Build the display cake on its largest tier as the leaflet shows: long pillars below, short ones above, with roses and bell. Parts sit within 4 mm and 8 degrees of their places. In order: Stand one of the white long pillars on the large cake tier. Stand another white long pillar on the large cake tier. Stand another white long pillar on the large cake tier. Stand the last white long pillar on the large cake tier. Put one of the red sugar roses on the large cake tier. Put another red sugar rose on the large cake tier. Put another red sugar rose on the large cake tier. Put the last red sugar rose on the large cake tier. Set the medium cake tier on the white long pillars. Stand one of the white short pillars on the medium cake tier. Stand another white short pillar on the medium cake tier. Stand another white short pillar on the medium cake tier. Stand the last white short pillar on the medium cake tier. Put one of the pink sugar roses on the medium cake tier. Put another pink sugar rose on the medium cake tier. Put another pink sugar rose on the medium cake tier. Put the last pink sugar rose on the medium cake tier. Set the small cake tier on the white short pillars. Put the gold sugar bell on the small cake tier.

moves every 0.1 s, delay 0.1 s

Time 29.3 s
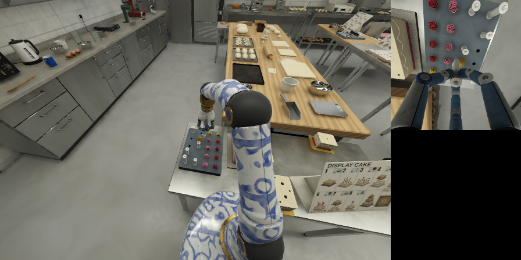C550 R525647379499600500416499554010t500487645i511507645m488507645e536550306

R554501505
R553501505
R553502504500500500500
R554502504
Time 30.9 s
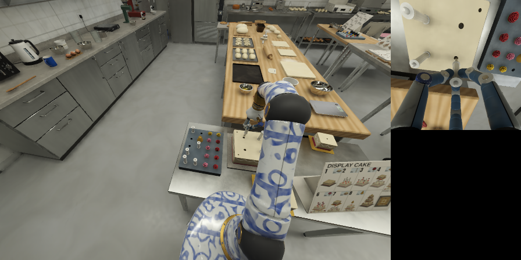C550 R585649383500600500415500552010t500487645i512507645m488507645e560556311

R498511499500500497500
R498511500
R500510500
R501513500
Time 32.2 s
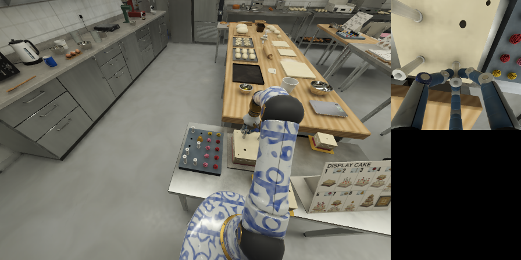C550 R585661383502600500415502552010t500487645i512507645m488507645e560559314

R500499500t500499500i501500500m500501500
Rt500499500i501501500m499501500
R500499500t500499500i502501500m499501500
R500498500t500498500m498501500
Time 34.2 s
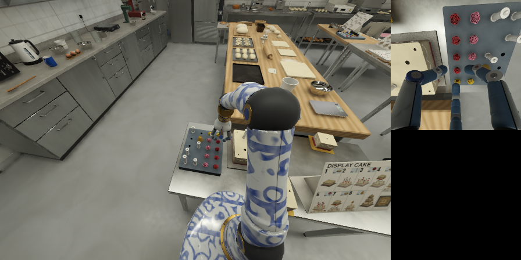C550 R538653365502600500430501571040t500472647i524514647m476514646e540544298

R451510481500509501500
R452510481500508501500
R453510481499507501500e477502495
R452510481499507501500
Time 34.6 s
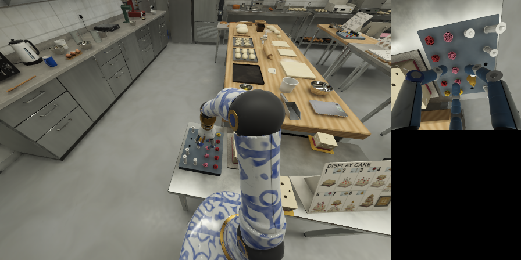C550 R516658357501600500439500579040t500472647i524514647m476514646e531543296

R452510482500507501500
R454510482500506501500
R459509484500505500500
R469506488500503500500
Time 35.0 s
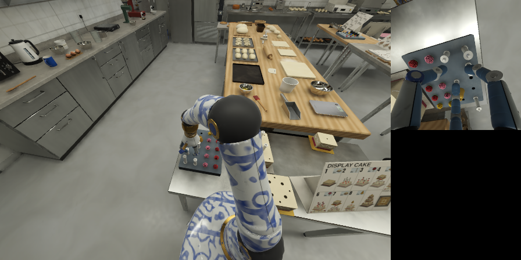C550 R496662350500600500447501585040t500472647i524514647m476514646e521545294

R479504492500502501500
R491502496
R497501499
R500500500
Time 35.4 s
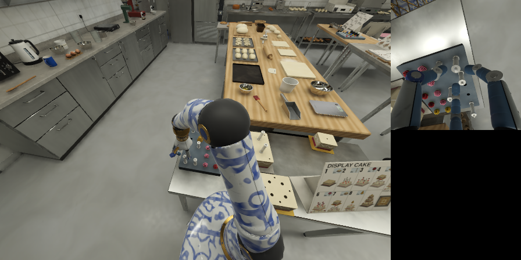C550 R488664347500600500450500586040t500472647i524514647m476514646e517546293

hold
R500500500
R500506500
R500513500
R501519500
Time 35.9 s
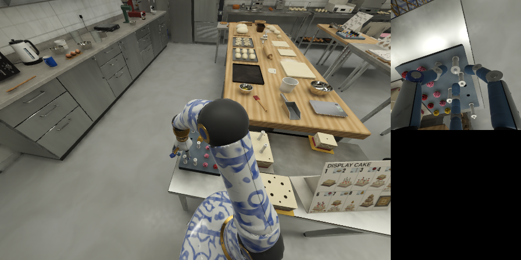C550 R488665347500600500450500586040t500472647i524514647m476514646e516547294

R501522500
R500518500
R500511500
R500504499
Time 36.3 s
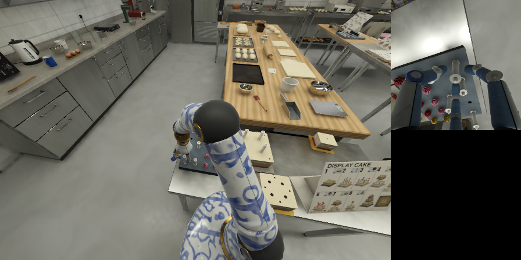C550 R489674347500600499450500586040t500472647i524514647m476514646e514550298

hold
R500500500
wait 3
R500500500t500506500i495497500m504498500
R500501500t500511500i490494500m509495500
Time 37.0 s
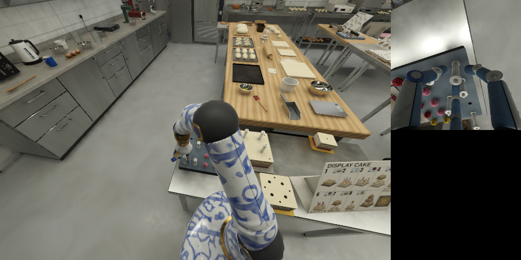C550 R489674347500600500450500586040t500472647i524514647m476514646e514551298

Rt500512500i489494500m510494500
R500501500t500511500i490494500m510494500
R500501500t500506500i495497500m504498500
Ri496498500m504498500
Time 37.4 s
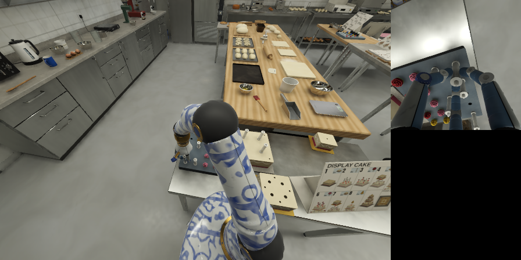C550 R489675347500600500450500586015t500486647i513507647m486508647e514551298

Rt500504497i494497496m505497497
R500498500t500511494i485492491m514492492
R500490500t500517491i479488486m520488487
R501481500t500517490i478487485m521488486
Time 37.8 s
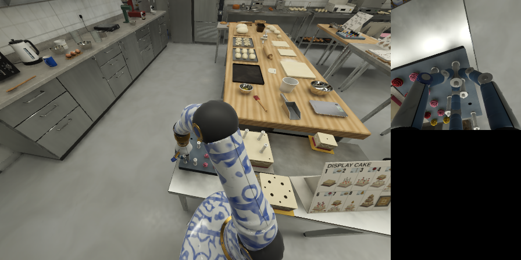C550 R489674347500600500450500586011t500487646i512507647m487507646e514551298

R503468500t500518490i477486484m522487485
R507457500
R516453502
R527456504
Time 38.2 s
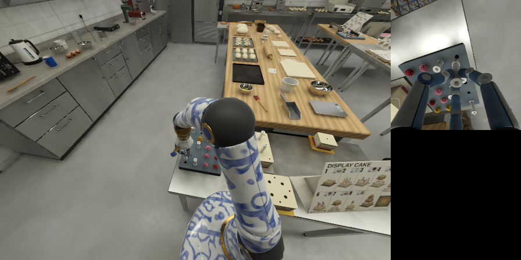C550 R492656348499600500450500586010t500488646i511507646m487507646e521543290

R537468506
R544480507
R550492507
R554499508500499499500
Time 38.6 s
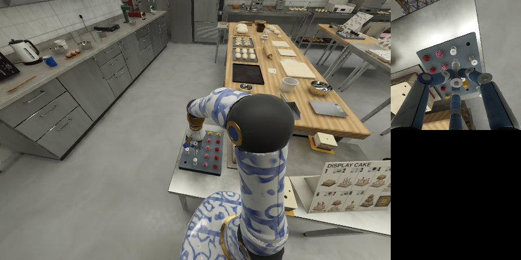C550 R510647350499600500449500586010t500488646i511507646m487507646e530538285

R555502509
R555502508
R554502508
R554502508
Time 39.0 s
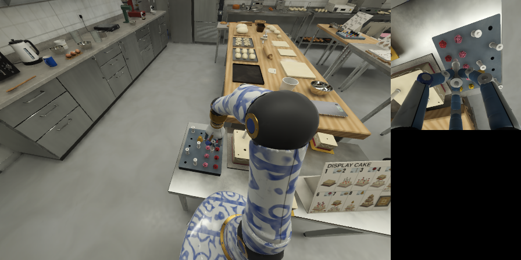C550 R531647353500600500449500586010t500488646i511507646m487507646e536537286

R555502508e512503508
R555502508
R554502508
R554502508500499500500
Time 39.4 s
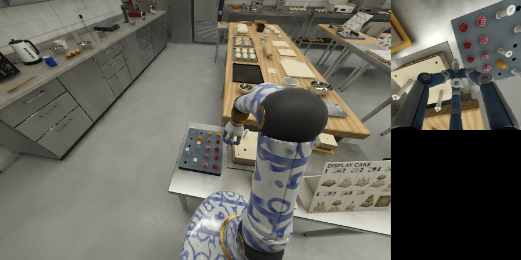C550 R555648356500600500449500586010t500488646i511507646m487507646e542538289

R552501508
R548501507
R536501505
R524501504
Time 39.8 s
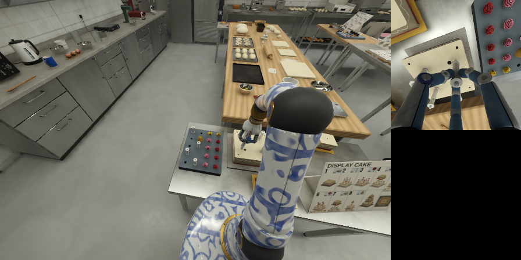C550 R576649359499600499448500585010t500488646i511507646m487507646e550541295

R512500502m523487484
hold
hold
hold
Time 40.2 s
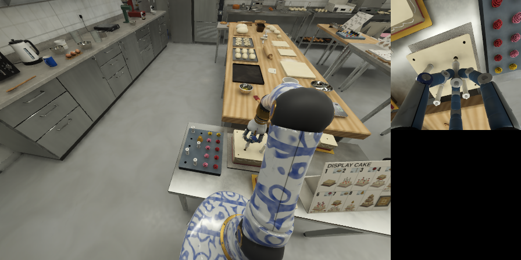C550 R581649359500600500448500585010t500488646i511507646m488507646e553543296

hold
R500505499502500500500
R500510497503500500500
R500510498
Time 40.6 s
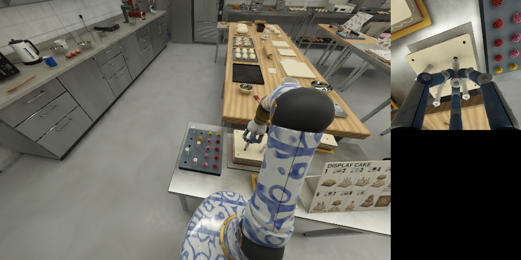C550 R581652359500600502448498585010t500488646i511507646m488507646e553542296

R500510499
R500513500
R500515500
R500515500
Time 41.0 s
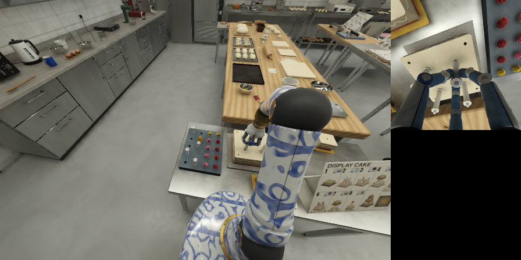C550 R581656359500600502448498585010t500488646i511507646m488507646e553544298

R500512500
R500506500
hold
hold
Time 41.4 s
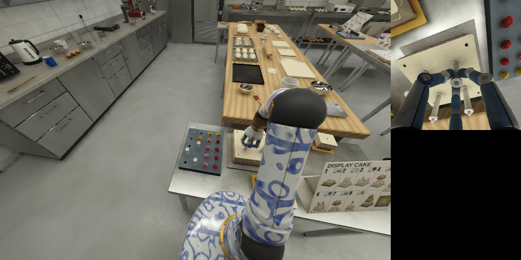C550 R581660359500600502448498585010t500488646i511507646m488507646e554545300

hold
hold
hold
R499501500i478485483
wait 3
R500500500t500509495i488492493m512493493
Rt500501500i499500500m501500500
R500499500t500499500i501500500m499500500
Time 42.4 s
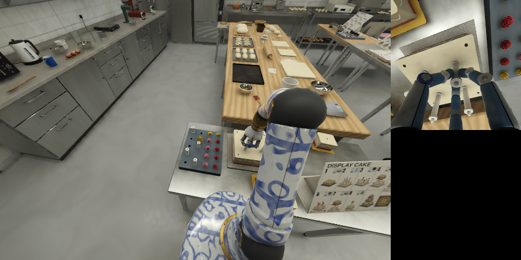C550 R581660359500600502448498585012t500487646i512507647m487507646e554545300

Rt500499500i501501500m499501500
R500499500t500498499i501501499m499501499
R500497500t500498499i502501499m498501499
R500491500t500490500i508505500m492505500
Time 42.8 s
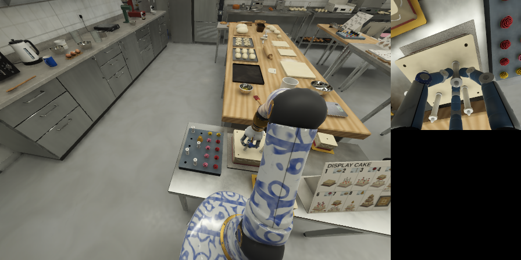C550 R581660359500600502448498585016t500485646i514508646m485509646e554545300

R500483500t500487501i511506501m489506501
R497472502500499500500m492505501
R492467505500496500500i505503500
R483475510499491500500
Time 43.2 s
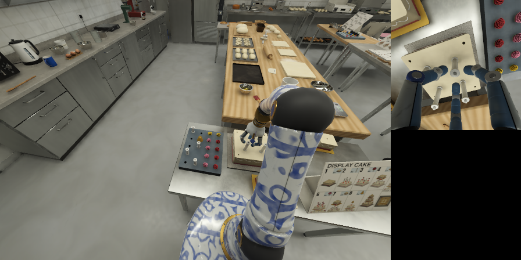C550 R580651359500600503447498585039t500473647i523513647m476514646e553543296

R476489516499486500500
R473504518499483500500
R474513517500482500500
R474520516500482500500e492511518
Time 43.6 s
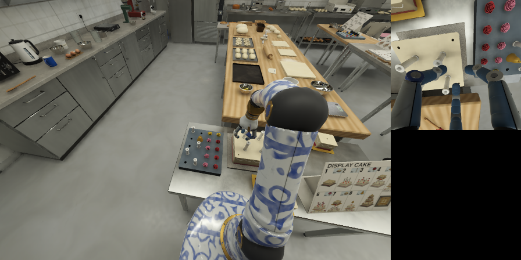C550 R570648366500600501430499572040t500472647i524514647m476514647e550543297

R475524516500481500500
R476527516500481500500
R477528515500482500500
R476530515500482500500
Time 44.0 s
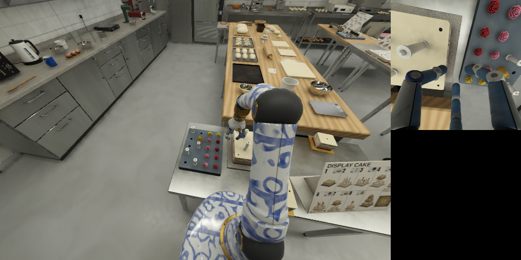C550 R558661374500600500411500546040t500472647i524514647m476514647e547551308

R474531517501482500500
R474532517501483500500
R474532516500485500500
R480525513500489500500
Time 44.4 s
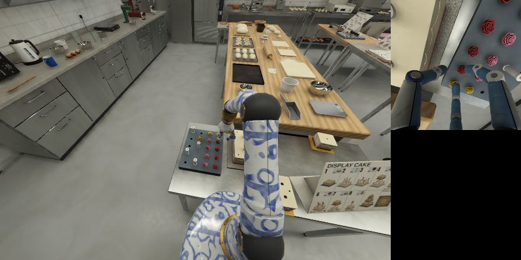C550 R548673380500600500403500525040t500472647i524514647m476514647e545558315

R487516508501494500500
R493508504501497500500
hold
hold
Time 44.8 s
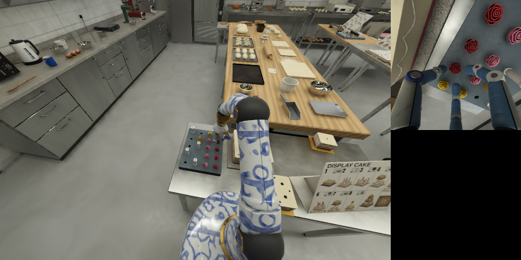C550 R543679384500600500401500516040t500472647i524514647m476514647e543564320

hold
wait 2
R501508499
R502515499
R502516499
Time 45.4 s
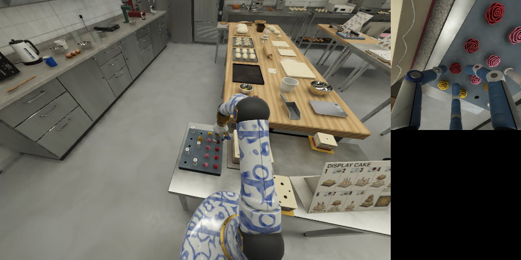C550 R543680383500600500401500517040t500472647i524514647m476514647e543565321

R501513500
R500508499
hold
hold
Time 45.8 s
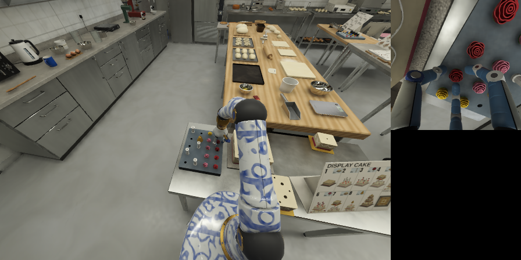C550 R544686383500600500401500517040t500472647i524514647m476514647e544568323

hold
Rt500503500i498498500m502498500
R500501500t500506500i493496500m507496500
Ri496497500m509495500
Rt500506500i495498500m504497500
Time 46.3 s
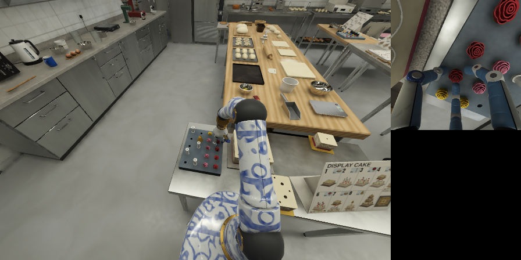C550 R544686383500600500401500517036t500474647i522513647m477513647e544568323

Rt500503500i498499500m502499500
R500498500t500506498i493496497m506496497
R500491500t500510495i487492493m513492493
R501482500t500513493i483490490m517490490
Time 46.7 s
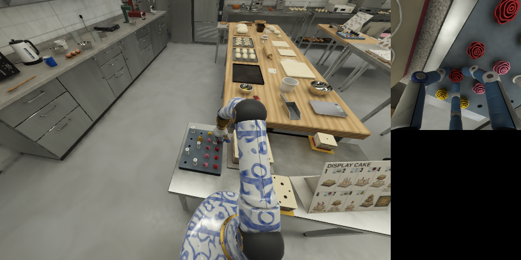C550 R544686383500600500401500517026t500479647i518511647m482510647e544568323

R505469500500501500500t500513494m517491491
R510459500500503500500i484490491m517491491
R520456501500505500500t500513494i483489491m518490490
R530457502499508500500t500515493i481488489m520489488e509484486
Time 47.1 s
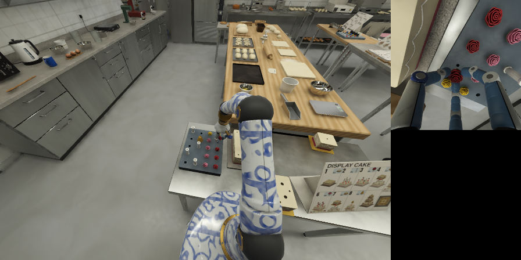C550 R546674383500600500402500519023t500481646i517510645m483509646e545561318

R537460503499511500500t500517491i479487487m522488486
R538462503500513500500
R540463502500514500500
R540465502499515500500
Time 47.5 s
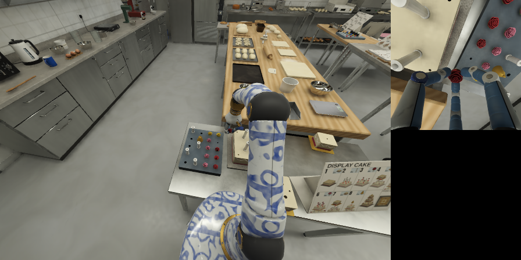C550 R563654384500600501407500536022t500481645i516510645m484509645e551554311

R541470503499517500500
R544475503500518500500
R545484503500518500500
R545491503500519500500
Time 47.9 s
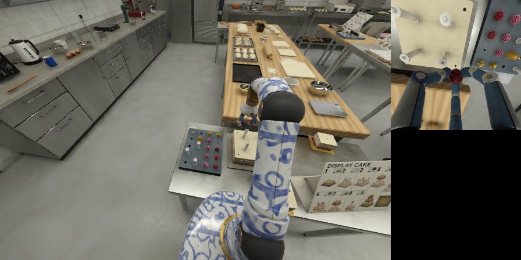C550 R578643385500600500417500555022t500481645i516510645m484509645e556554310

R545497504500519500500
R547500503500519499500
R548502503500518499500
R549506503500517500500m523489487
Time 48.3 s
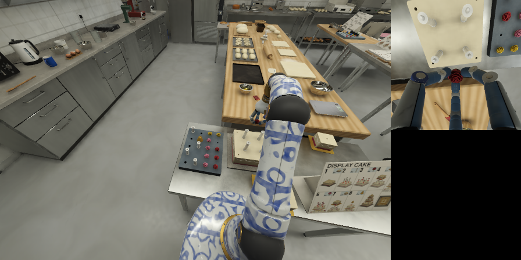C550 R601640386500600500438500578022t500481645i516510645m484509645e566562315

R545518503500514500500
R538530503501511499500
R525539503501507499500
R513541501
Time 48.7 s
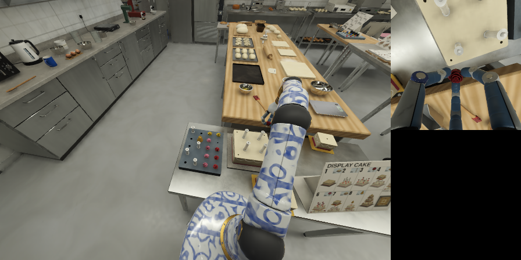C550 R617648387500600499453500588022t500481645i516510645m484509645e574571318

R504535500
R501523500
R500511500
hold
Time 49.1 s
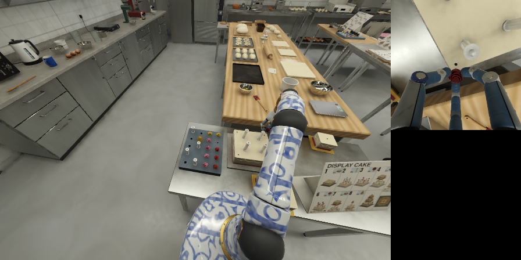C550 R621663387500600500455500589022t500481645i516510645m484509645e577578321

R499500500
hold
hold
hold
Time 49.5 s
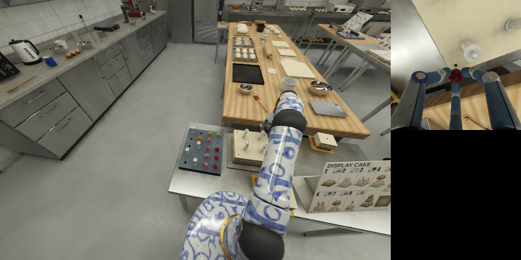C550 R620663387500600500455500589022t500481645i516510645m484509645e577578321

R500505499499501501500
R500511499
R500512500499500500500
R500509500i480486487m523489486
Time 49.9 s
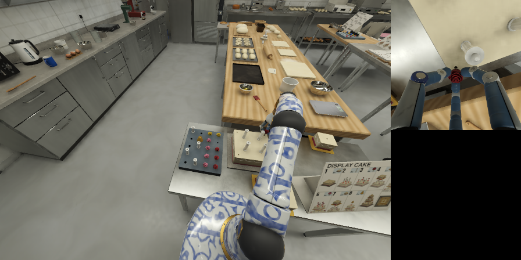C550 R620667387499600499456501590022t500481645i516510645m484509645e578580322

R500509500
R500511500
R500510500
R500508500
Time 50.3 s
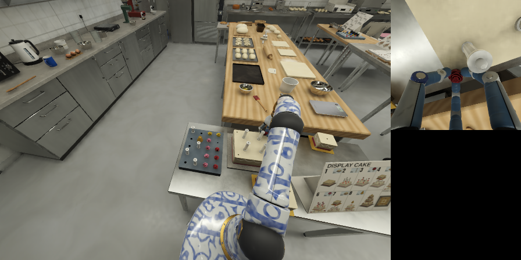C550 R620671387500600499456501590022t500481645i517510645m484509645e578582323

hold
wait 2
Rt500508496i489493494m512494494
R500499500t500499500i499500500m501500500
Ri501500500m499500500
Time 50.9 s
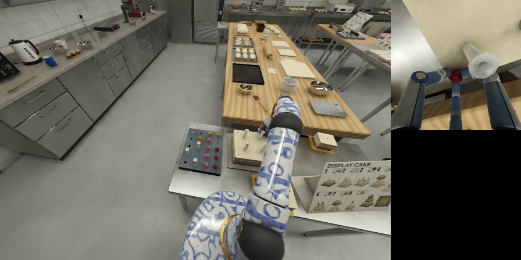C550 R620672387500600499456501590022t500481645i517510645m484509645e578583323

R500498500t500499500i501501500m499501500e497501502
Rt500499500i501501500m499501500
R500497500t500498500i502501500m498501500
R500491500t500494500i505503500m494504500
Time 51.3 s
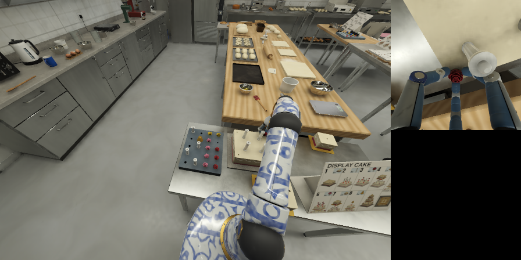C550 R620671387500600499456501590027t500478646i519511646m482511646e577582323

R500483499
R500469500t500496501i504502501
R499458500t500498501m498501501
R497457499
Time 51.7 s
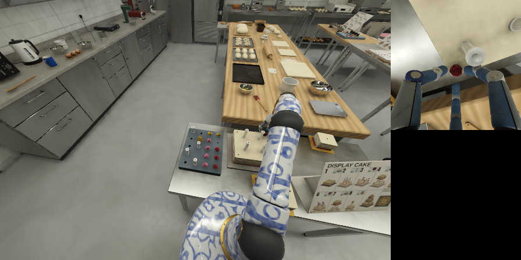C550 R620661387500600499456501590039t500472646i524514646m476514646e577577321

R493462498500499501500
R480475495500497501500
R465488491499495500500
R454495488499494500500
